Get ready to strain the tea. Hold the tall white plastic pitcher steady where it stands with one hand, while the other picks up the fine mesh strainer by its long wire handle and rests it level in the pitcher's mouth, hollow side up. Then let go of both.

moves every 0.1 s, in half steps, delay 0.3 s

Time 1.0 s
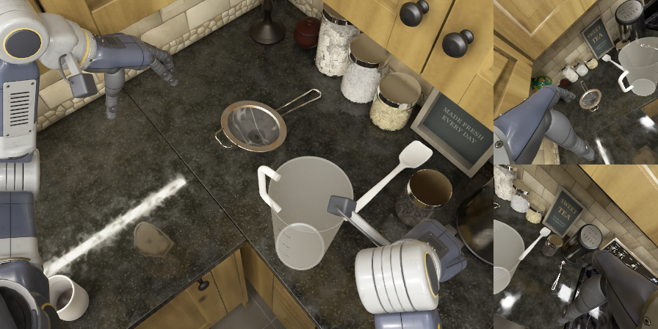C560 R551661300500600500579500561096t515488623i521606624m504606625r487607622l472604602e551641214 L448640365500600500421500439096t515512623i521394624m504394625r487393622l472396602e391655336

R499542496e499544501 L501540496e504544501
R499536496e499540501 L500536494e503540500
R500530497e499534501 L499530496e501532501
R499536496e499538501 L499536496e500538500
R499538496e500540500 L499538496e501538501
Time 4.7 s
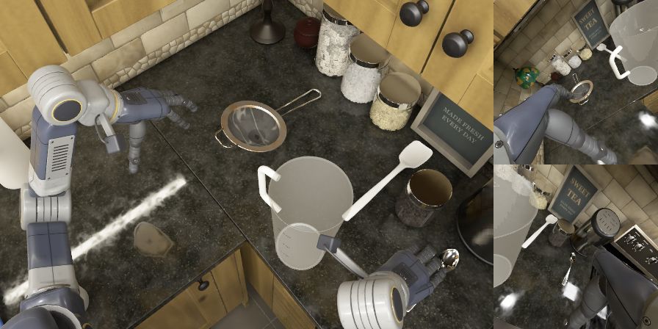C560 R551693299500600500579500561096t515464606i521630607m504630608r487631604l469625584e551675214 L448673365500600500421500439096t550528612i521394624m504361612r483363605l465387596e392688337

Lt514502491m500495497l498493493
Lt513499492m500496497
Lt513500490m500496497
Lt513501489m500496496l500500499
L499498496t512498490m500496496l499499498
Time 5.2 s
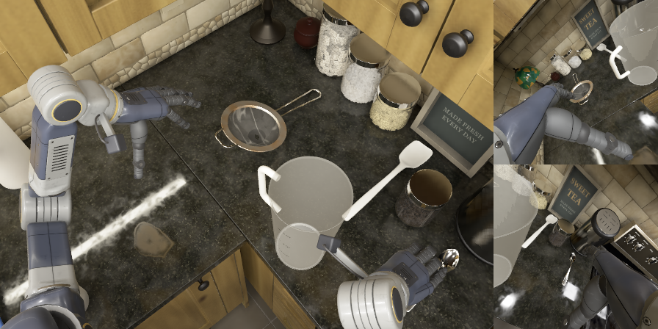C560 R551693299500600500579500561096t515464606i521630607m504630608r487631604l469625584e551675214 L448673365500600500421500439096t573525603i521394624m504352607r483356598l462377586e392688337

L499498493t512498489l499498497
Lt511499487m500499499
Lt510498489l499497496
Lt509498488
L500498497t507498490
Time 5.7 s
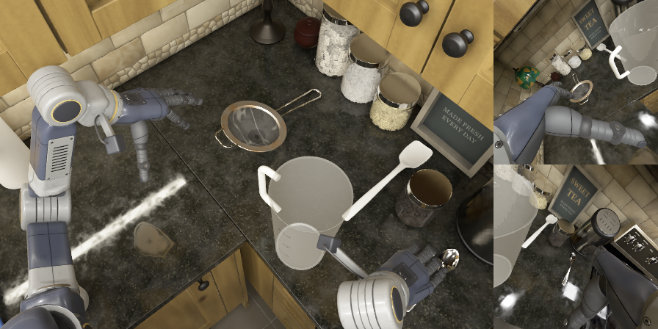C560 R551693299500600500579500561096t515464606i521630607m504630608r487631604l469625584e551675214 L448673365500600500421500439096t593520588i521394624m504347602r483355597l462377585e392688337

R499500496504500501500 L506498497499500501500t508498488l500500499e497492500
R499506496511500506500 L520498497494498506500t506497491e497474503
R500512497519500513500 L535500495490498513500t506497491e506458508
R500516497526500517500 L548504497486498517500t506498488l499498497e520448514
R500518497529500519500 L555506501483496517500t506497488e530442515
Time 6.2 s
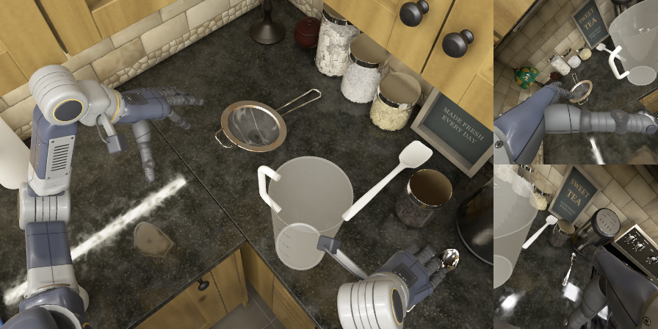C560 R551693299500600501579500561096t515464606i521630607m504630608r487631604l469625584e551675214 L448673365500600499421499439096t605516573i521394624m504347602r483355597l461375583e391688337

R501518499529500519500 L555508506485496516500t506497486e533444512
R500516500529500519500 L551512511487496516500t505497485e531448508
R497516500531500519500 L548514514489496514500t504498484e537452508
R497518500530500521500 L550516518490496513500t503498483e540456505
R499516499529500519500 L550520523494496511500t503496487e551468508
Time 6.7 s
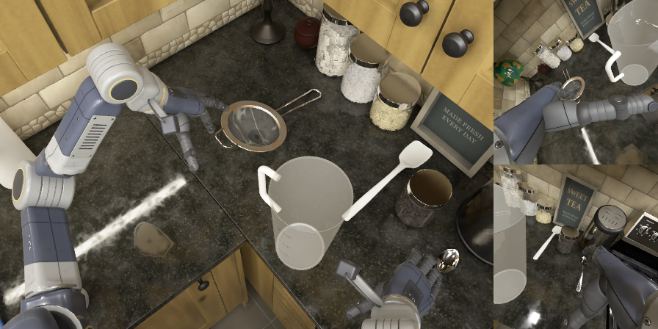C560 R551698301483595526579497561096t515464606i521630607m504630608r487631604l469625584e553688205 L462675365484597484425478438096t617503557i521394624m504347602r483355597l461376584e396674339

R497520500529500519500 L548524528496496510500t502496491l500499499e561492509
R499518501529502519500 L548526531499496507500t501498494
R497520503529502522500 L547532532500494506500
R494520503529502522500 L546534536503494506500l500500501
R492520503529502519500 L546538542506496503500t500500499
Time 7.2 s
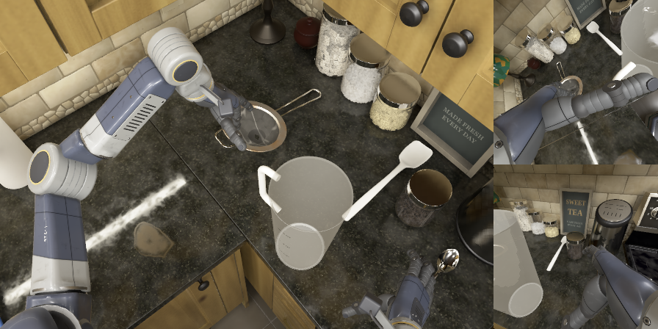C560 R549703303467580550580495560096t515464606i521630607m504630608r487631604l469625584e550705195 L475681372473593476431464437096t622498535i521394624m504347602r483355597l461375583e409664341

R492520503529502519500 L546544545508496500500l500501501
R489522503527504521500 L546550548511494497500l501501502
R486524503527504521500 L547554549514494494500
R483524503527504521500e449550484 L547558552517494491500
R480524503527504521500e448546485 L546564553518494490500l499500500
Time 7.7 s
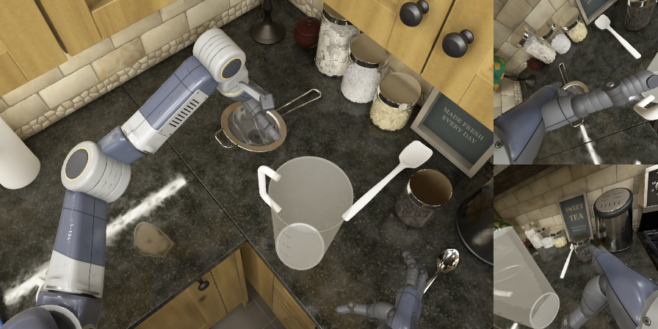C560 R548708305455556570582495557096t515464606i521630607m504630608r487631604l469625584e539723189 L488692384471593478435464433096t622498533i521394624m504347602r483355597l461376583e423666342

R477524503524506518500e446544489 L544566552521494487500l499499499
R476526502523506517500e443538492 L543568548524492484500
R473526502521504515500 L542570546525492483500l500499499
R470526502521504515500 L540570545527494481500l500499499
R472524500517506514500 L539568541525494480500
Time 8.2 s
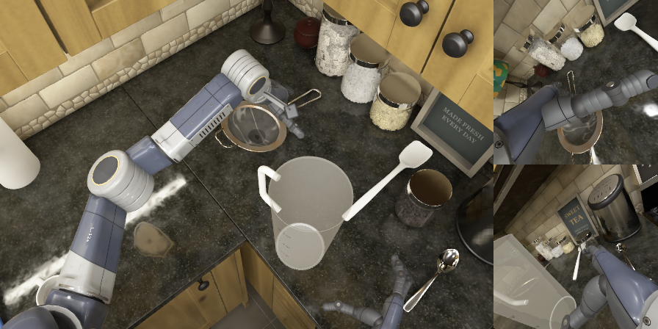C560 R542713307451528582585497552096t515464606i521630607m504630608r487631604l469625584e524737185 L502710399481598492437481424096t622498533i521394624m504347602r483355597l461376584e432673341

R475522500514506511500 L534558531522494483500
R479516499511504508500 L526544522520496486500
R484512499509502506500 L519532513514498489500
R490506499 L510520507508498491500
R497502497501500501500
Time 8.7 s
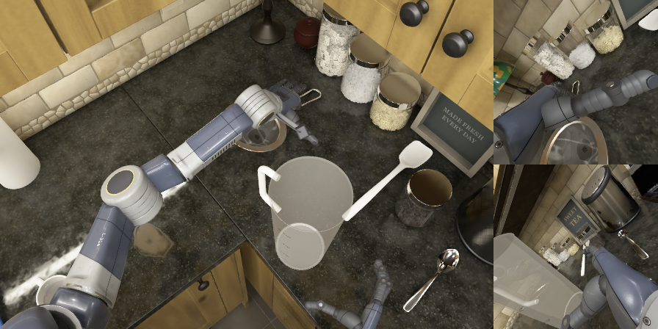C560 R536719308452509587588499548096t515464606i521630607m504630608r487631604l469625584e509745183 L512726410494599510441505419096t622498533i521394624m504347602r483355597l461375583e434686340

hold
hold
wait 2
L500498497
R499498496
R497496494
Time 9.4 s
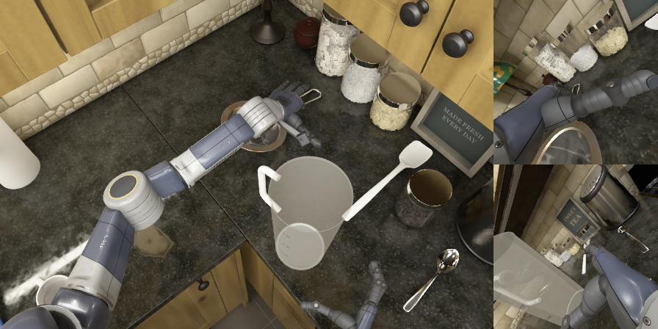C560 R534721308453504588588500547096t515464606i521630607m504630608r487631604l469625584e506746183 L515731413500599517443514419096t622498533i521394624m504347602r483355597l461375583e434690339

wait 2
R499500499
L499500496
R494498509 L499514496
R486498520 L499530496
R479500533 L500544497
R476500541 L500550500e508512494
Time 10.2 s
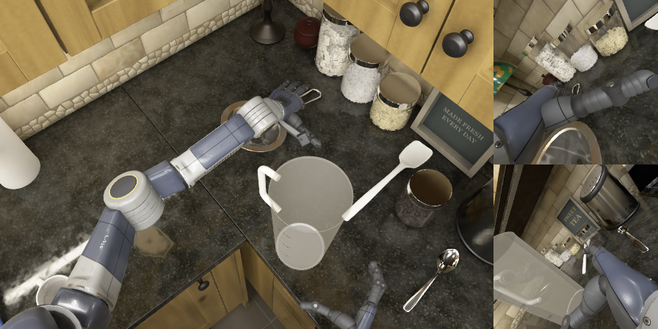C560 R534720308453504588588500547096t515464606i521630607m504630608r487631604l469625584e506746183 L515732413500599517443514419096t622498533i521394624m504347602r483355597l461375583e434690339

R475500543 L499544499e508512494
R474500544 L499528499
R474500544 L494514506500496500500
R474500541 L489502517500492500500
R476500536 L485496524499488499500
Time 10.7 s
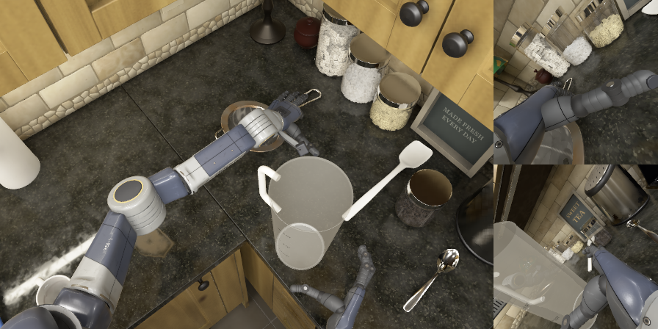C560 R529721317453504588588500547096t515464606i521630607m504630608r487631604l469625584e508745189 L515742414500599517443514419096t622498533i521394624m504347602r483355597l461375583e435694338

R482500527 L482496527499486499500
R487500519 L475496531500486497500
R490500513 L465496533500484497500
R494498506 L454496536499478496500
L444496537497474497500
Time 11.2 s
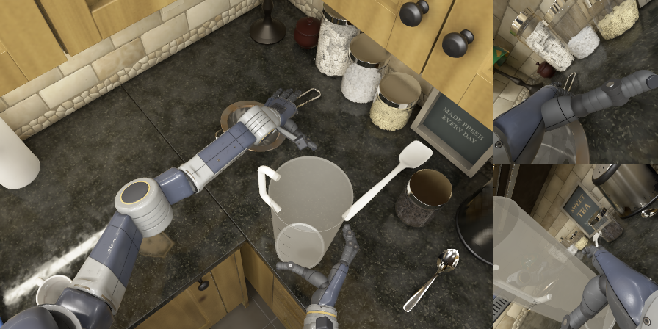C560 R523721329453504588588500547096t515464606i521630607m504630608r487631604l469625584e507744199 L513745418500599516448513415096t622498533i521394624m504347602r483355597l461375583e439693337

L434496530497474497500
L431496522499474496500
L425498514499472496500
L424498504500472497500
L426496492500474497500e432508509
